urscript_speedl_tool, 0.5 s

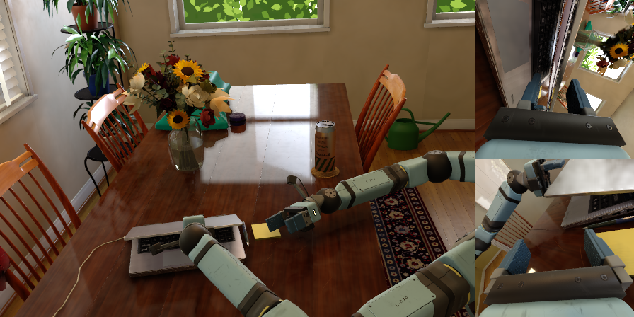R 70 781 1187, -83 7 -55, -47 43 77, 94. L -160 738 1116, -12 43 90, -6 -90 42, 46. Camera 1606, -3 43 90, 100 6 0

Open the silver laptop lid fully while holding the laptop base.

speedl(in_tool([0.000, 0.000, 0.000, 0.00, 0.00, 0.00]), a=5) # right
rq_move(0) # right
speedl(in_tool([0.001, 0.000, 0.014, -0.02, 0.00, 0.00]), a=5) # left
rq_move(240) # left
